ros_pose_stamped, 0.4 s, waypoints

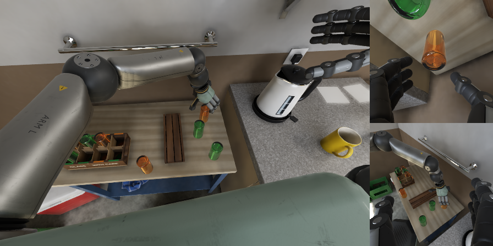R 353 -327 544, 57 69 -44, 79 -61 7, 126, tips 0 -75 145, 23 74 147, 0 74 147, -23 74 147. L 588 -213 141, 20 -30 -93, 78 62 -4, 65, tips 0 42 145, 23 -40 147, 0 -41 147, -23 -40 147. Base. Camera 123 -16 706, 54 -10 -83, -19 -98 0
right_pose: {position: {x: 0.3530, y: -0.3270, z: 0.5442}, orientation: {x: -0.753, y: -0.390, z: -0.487, w: 0.209}}
right_gripper: {position: 0.1261}
right_thumb: {thumb_x: 0.0000, thumb_y: -0.0754, thumb_z: 0.1451}
right_index: {index_x: 0.0230, index_y: 0.0737, index_z: 0.1467}
right_middle: {middle_x: 0.0000, middle_y: 0.0737, middle_z: 0.1467}
right_ring: {ring_x: -0.0230, ring_y: 0.0737, ring_z: 0.1467}
left_pose: {position: {x: 0.5883, y: -0.2133, z: 0.1406}, orientation: {x: 0.424, y: 0.886, z: -0.096, w: 0.158}}
left_gripper: {position: 0.0651}
left_thumb: {thumb_x: 0.0000, thumb_y: 0.0423, thumb_z: 0.1448}
left_index: {index_x: 0.0230, index_y: -0.0399, index_z: 0.1468}
left_middle: {middle_x: 0.0000, middle_y: -0.0405, middle_z: 0.1468}
left_ring: {ring_x: -0.0230, ring_y: -0.0398, ring_z: 0.1468}
base: {forward: 0.0000, left: 0.0000, turn_left: 0.000}

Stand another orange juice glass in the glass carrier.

right_pose: {position: {x: 0.3534, y: -0.3269, z: 0.5442}, orientation: {x: -0.753, y: -0.390, z: -0.487, w: 0.208}}
right_thumb: {thumb_x: 0.0000, thumb_y: -0.0753, thumb_z: 0.1451}
right_index: {index_x: 0.0230, index_y: 0.0736, index_z: 0.1468}
right_middle: {middle_x: 0.0000, middle_y: 0.0736, middle_z: 0.1468}
right_ring: {ring_x: -0.0230, ring_y: 0.0736, ring_z: 0.1468}
left_pose: {position: {x: 0.5894, y: -0.2116, z: 0.1394}, orientation: {x: 0.424, y: 0.887, z: -0.098, w: 0.156}}
left_gripper: {position: 0.0647}
left_thumb: {thumb_x: 0.0000, thumb_y: 0.0426, thumb_z: 0.1448}
left_index: {index_x: 0.0230, index_y: -0.0403, index_z: 0.1468}
left_middle: {middle_x: 0.0000, middle_y: -0.0402, middle_z: 0.1467}
left_ring: {ring_x: -0.0230, ring_y: -0.0402, ring_z: 0.1469}
base: {forward: 0.0000, left: 0.0001, turn_left: 0.000}
